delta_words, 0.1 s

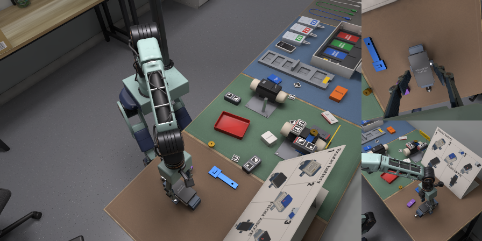R -80 893 414, 1 100 -1, -67 0 -74, 72. Base. Camera 954, -7 78 62, 100 9 0

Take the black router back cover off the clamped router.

R near 1 close 29 B500500500
